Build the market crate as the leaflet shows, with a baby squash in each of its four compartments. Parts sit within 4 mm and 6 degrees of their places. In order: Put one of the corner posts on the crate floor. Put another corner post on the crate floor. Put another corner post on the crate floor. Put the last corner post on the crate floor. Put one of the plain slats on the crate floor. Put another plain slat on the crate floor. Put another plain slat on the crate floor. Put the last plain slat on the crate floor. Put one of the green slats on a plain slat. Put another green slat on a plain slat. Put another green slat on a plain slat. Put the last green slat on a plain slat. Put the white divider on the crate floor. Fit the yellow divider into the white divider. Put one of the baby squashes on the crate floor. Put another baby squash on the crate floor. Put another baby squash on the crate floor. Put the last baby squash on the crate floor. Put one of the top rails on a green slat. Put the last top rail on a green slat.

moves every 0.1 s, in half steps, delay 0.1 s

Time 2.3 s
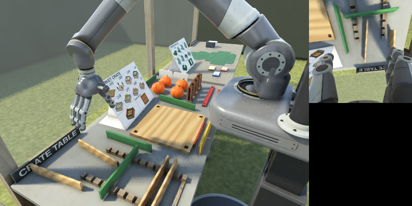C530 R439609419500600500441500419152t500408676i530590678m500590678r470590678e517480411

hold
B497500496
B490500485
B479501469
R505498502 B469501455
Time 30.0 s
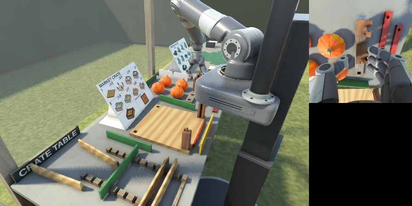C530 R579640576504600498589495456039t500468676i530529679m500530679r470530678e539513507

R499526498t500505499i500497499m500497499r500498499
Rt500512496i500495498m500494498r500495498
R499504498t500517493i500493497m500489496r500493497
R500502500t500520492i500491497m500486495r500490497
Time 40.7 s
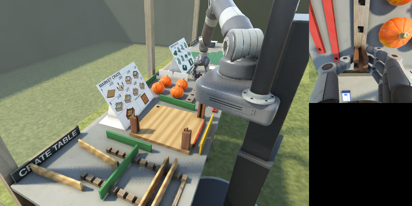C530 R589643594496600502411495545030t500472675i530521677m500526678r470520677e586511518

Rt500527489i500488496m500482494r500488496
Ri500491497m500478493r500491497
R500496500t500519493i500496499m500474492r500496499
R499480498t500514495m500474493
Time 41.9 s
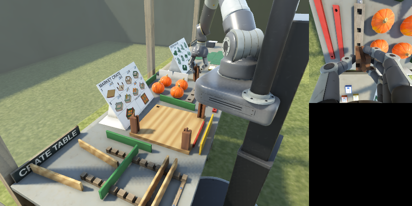C530 R575620569495600503411494545030t500476675i530516676m500529680r470515676e578479499

R422498387t500508497i500499500m500483495r500501500
R414498393t500510497r500499500
R406500404t500512496m500483495r500498499
R397500413
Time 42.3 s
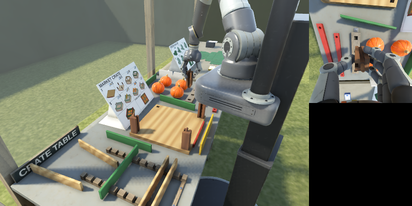C530 R557620545496600503411495545029t500475675i530516676m500528679r470515676e568469487

R388500421t500513496i500498500m500482495
R382500433t500512496i500499500r500499500
R379502444
R381510449t500510497m500484495
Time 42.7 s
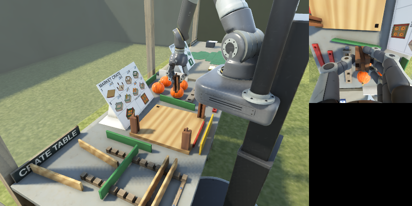C530 R531620529496600503411495545029t500476675i530515676m500528680r470514676e554467479

R386520454t500509497i500501500r500501500
R402540459t500508498m500485496
R422556469r500501501
R455562482i500501500m500483495
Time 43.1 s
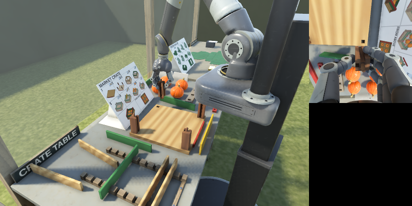C530 R509629520496600502411496545029t500475676i530515676m500528680r470515676e539474477

R481554494
R497532499499500503500t500508497m500485495
R503512501i500501500m500486496r500501500
Rt500507498
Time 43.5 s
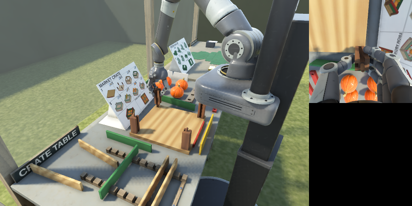C530 R507637519496600502411495545029t500475676i530516676m500527680r470515677e536479481

Rm500485496
Rt500508497
hold
R500502500
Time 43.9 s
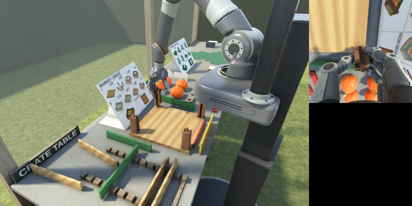C530 R507637519495600502411495545029t500474676i530517676m500527680r470516677e536479481

R500512500501502502500t500509497i500499500m500484495r500499500
R501522502503504505500t500510497
R501528502t500511497m500483495
R501528502i500499500
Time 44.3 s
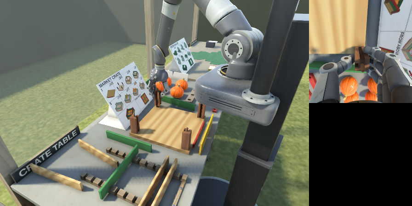C530 R507641519493600503412492546029t500475676i530516676m500527680r470515677e536482484

R500518500t500510497
R499508498m500485495
R500502500t500509497i500501500
Rt500508498m500486496
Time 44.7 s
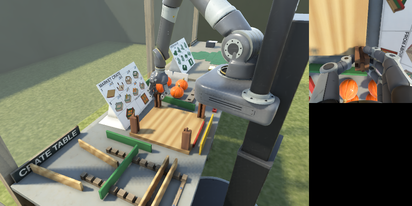C530 R507644519493600503412492546029t500475676i530515676m500527680r470515677e535484486

R500500500
Rm500484495r500501500
Rt500506498m500488497
Rt500502499m500496499r500501500
R500496500t500499500m500501500
R500480500t500498500i500502500m500502500r500502500
R500462500t500497500i500504500m500503500r500503500
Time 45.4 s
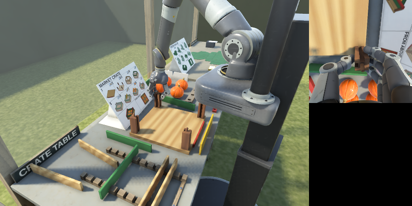C530 R507643519493600503412492546032t500473676i530516676m500529680r470516677e536483485

R499444498t500496500i500505500m500504500r500505500
R492434488500502500500t500488500i500515501m500510499r500517501
R464444458500510500500t500486500i500520502m500511499r500521502e481462434
R435462427499518498500r500518501
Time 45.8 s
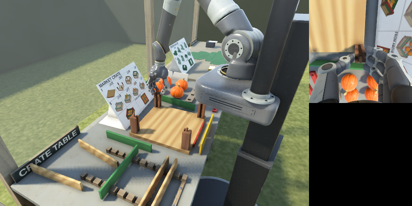C530 R505630517492600503412492548045t500467676i530526677m500535679r470526677e537473475

R424480413499530498500i500511501m500504499
R425490415502538499500r500505500
R427494415500542500500
R427496415500544500500
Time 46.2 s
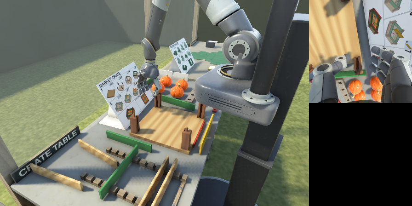C530 R489626498494600505427492567060t500458676i530540678m500541678r470540678e525472455

R425498415500546500500
R424498413500548500500
R423498411500548500500
R418500406500548500500
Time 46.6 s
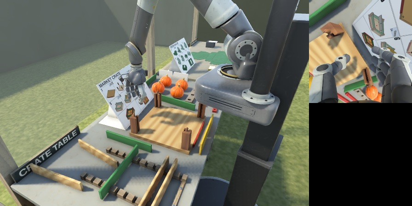C530 R473625479496600507456492589060t500457676i530540678m500541678r470540678e515475433

R415502404500550500500
R415502404500552500500
R416502406500552500500
R418504406500550500500
